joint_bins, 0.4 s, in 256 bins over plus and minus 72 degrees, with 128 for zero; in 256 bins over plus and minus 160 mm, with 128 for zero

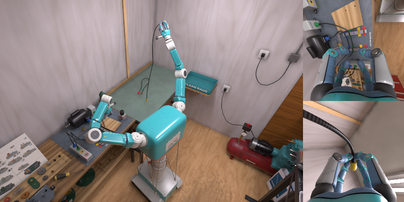R joints 137 70 -60 59 31 -40 66, 454 -422 1751, 73 -20 65, -68 -30 67, 14, tips 0 -10 122, 9 0 123, 0 18 123, -18 0 124. L joints 110 83 -67 114 -68 100 -76, 401 292 1153, 25 1 -97, -68 -71 -18, 34, tips 0 24 123, 24 0 123, 0 -24 123, -24 0 123. Torso joints 384. Base. Camera -575 797 2226, 51 -56 -65, -72 -70 4

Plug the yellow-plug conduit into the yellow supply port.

128 128 128 128 128 128 128 0 128 128 128 128 128 128 128 128 128 128 128 128 128 128 128 128 128 128 128 69 128 128 128 128 128 128 128 128 128 128 128 128 128 128 128 128
